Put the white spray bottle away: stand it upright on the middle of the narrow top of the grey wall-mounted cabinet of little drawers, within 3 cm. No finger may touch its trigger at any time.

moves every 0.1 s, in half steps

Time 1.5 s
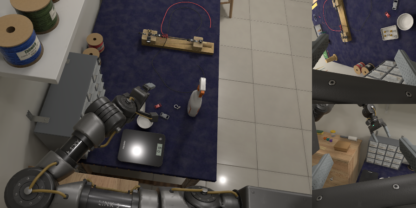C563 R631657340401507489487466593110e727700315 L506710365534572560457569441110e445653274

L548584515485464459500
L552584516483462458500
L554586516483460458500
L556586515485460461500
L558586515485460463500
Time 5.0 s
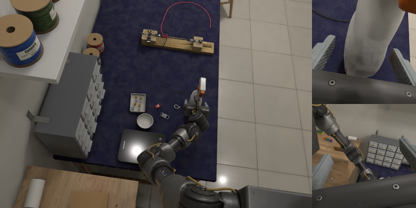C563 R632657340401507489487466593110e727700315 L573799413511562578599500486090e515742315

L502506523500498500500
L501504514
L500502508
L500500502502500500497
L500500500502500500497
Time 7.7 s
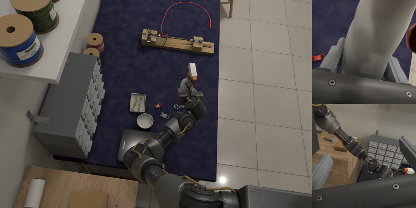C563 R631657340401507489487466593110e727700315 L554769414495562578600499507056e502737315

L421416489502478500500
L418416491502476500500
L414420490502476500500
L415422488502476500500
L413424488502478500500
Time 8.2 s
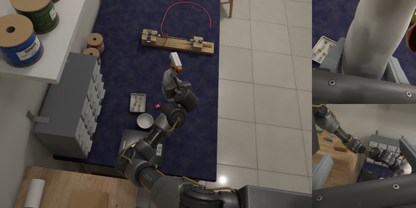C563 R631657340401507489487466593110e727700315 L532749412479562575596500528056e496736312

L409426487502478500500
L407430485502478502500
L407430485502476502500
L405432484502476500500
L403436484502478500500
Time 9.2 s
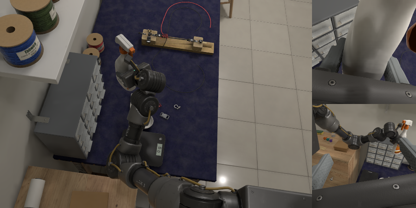C563 R631657340401507489487466593110e727700315 L482720404451562561578500563056e488731311

L396456481502480502500
L396460479502480502500
L392464478502480502500
L390472477502480502500
L391480476502482500500
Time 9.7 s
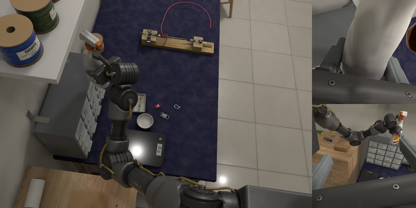C563 R631657340401507489487466593110e727700315 L453712400441562551565500576056e481726310

L391490476502482500500
L397500477500482502500
L410512479500486502500
L428522482502490502500
L454528487502494502500
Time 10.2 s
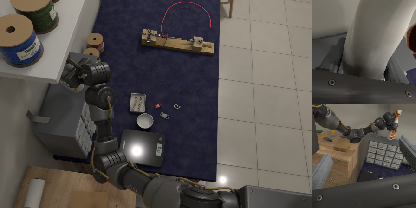C563 R631657340401507489487466593110e727700315 L428716395435562543555500584056e477723307

L473526491502496502500
L489518496
L498510498
L503502496
hold
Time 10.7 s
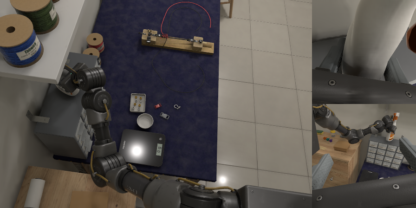C563 R631657340401507489487466593110e727700315 L424722394434562542553500585056e477725305

hold
hold
hold
hold
L505490497
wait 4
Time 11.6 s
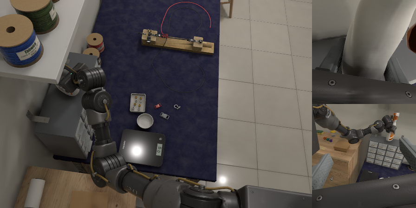C563 R631657340401507489487466593110e727700315 L424721394434562542553500585056e477725305

L504500499
L505504497
L503506496
L503504496
L503506496
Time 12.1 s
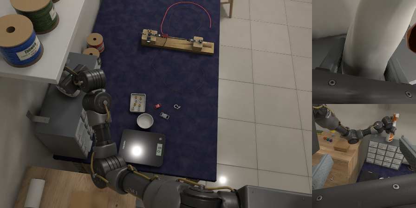C563 R631657340401507489487466593110e727700315 L424724394434562542553500585056e477726304

L502506498
L502506498
L505506497
L503494496
L502494498
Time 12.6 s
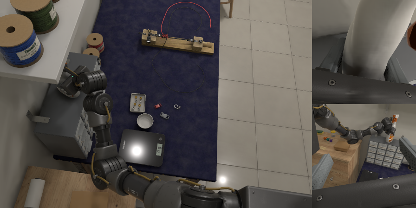C563 R631657340401507489487466593110e727700315 L424725394433562542553500585056e477726303

hold
hold
hold
hold
L500498498500500500523
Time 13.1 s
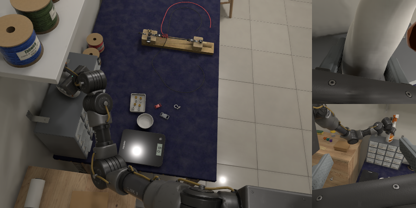C563 R631657340401507489487466593110e727700315 L424725394433562542553500585056e477726304

hold
L502498498
hold
hold
hold
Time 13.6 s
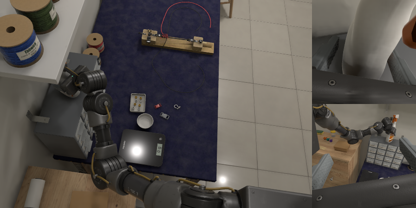C563 R631657340401507489487466593110e727700315 L424725394433561542553500585079e477726304

L500500500500498500531
L507500495
L516498489
L534500480
L551498469
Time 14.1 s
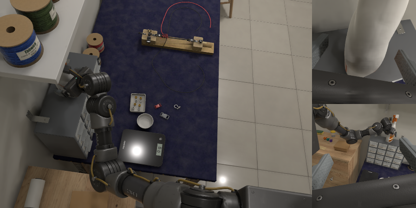C563 R631657340401507489487466593110e727700315 L429725391433561542553500585110e476727301

L569498456
L583496448
L587496447
L583496448498500500500
L569498456
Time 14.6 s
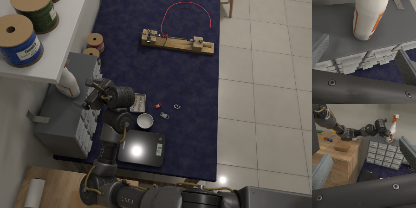C563 R631657340401507489487466593110e727700315 L450724378433561542553500585110e470726289

L553498467
L537498478
L523498486
L512500492
hold
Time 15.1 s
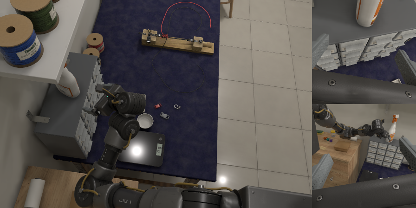C563 R631657340401507489487466593110e727700315 L457723373433561542553500585110e467724286

hold
hold
hold
L500500500
L498502502
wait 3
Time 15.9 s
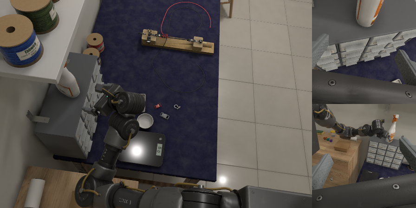C563 R631657340401507489487466593110e727700315 L457724374433562541553500585110e467724287

hold
hold
hold
hold
hold
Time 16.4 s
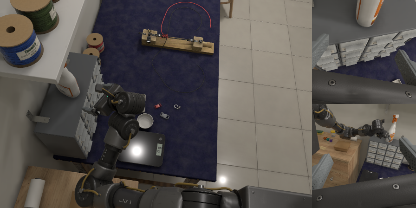C563 R631657340401507489487466593110e727700315 L457724374433562541553500585110e467724287

done
